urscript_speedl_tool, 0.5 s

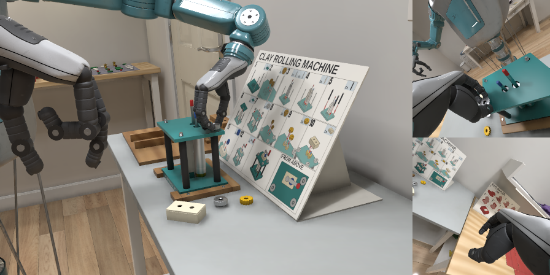R -147 130 396, 0 100 0, 100 0 7, 24, tips 15 19 125, 15 74 125, 6 43 74. L -2 242 897, -4 100 -4, 76 6 65, 17, tips 20 -31 124, 25 -64 126, 5 -62 124. Base. Camera 393, -2 29 96, 100 8 0

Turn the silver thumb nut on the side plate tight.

speedl(in_tool([0.000, 0.000, 0.000, 0.00, 0.00, 0.00]), a=5) # right
rq_move(189) # right
set_thumb([0.000, 0.000, 0.000]) # right
set_index([0.000, 0.000, 0.000]) # right
set_middle([0.000, 0.000, 0.000]) # right
speedl(in_tool([-0.004, -0.001, 0.000, 0.01, 0.00, 0.03]), a=5) # left
rq_move(248) # left
set_thumb([-0.004, 0.000, -0.002]) # left
set_index([0.000, 0.000, 0.000]) # left
set_middle([0.000, 0.000, 0.000]) # left
set_base([0.000, 0.000, 0.000])
